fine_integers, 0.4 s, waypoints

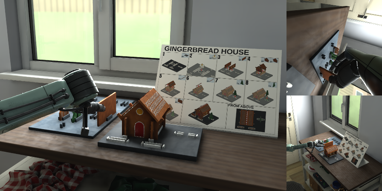R 573 -122 76, 89 -23 -40, 20 97 -10, 16, tips 19 38 148, 30 74 150, 8 73 150, -13 48 79. Base. Camera -195 -501 351, 93 27 -26, 28 -96 2
57339,-12236,7609,1396,19901,-2323,1608,1938,3845,14846,3038,7378,15013,838,7347,14951,-1341,4832,7943,0,0,0

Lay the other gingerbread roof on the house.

58056,-12229,7297,1421,19865,-2319,1608,1941,3831,14855,3036,7374,15014,836,7351,14948,-1348,4868,7864,20,1,3
